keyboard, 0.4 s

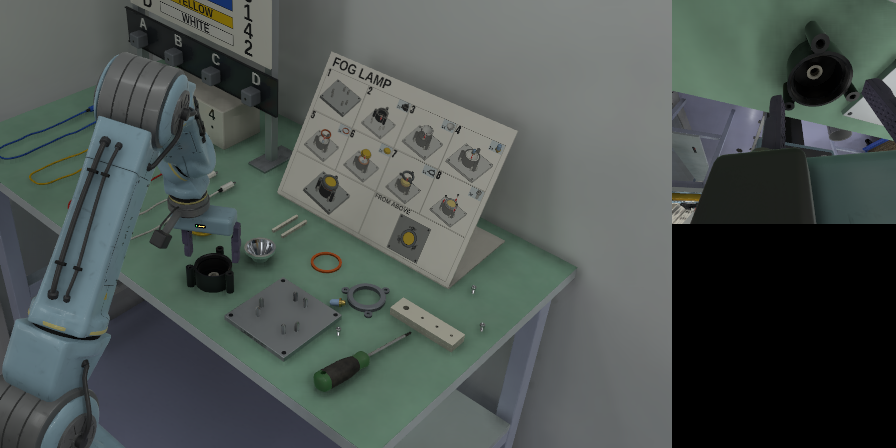R -203 943 1161, 0 100 -1, 99 -1 -16, 72. Base. Camera 1807, 3 60 80, 100 -5 0

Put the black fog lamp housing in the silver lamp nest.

> d1 f21 s1
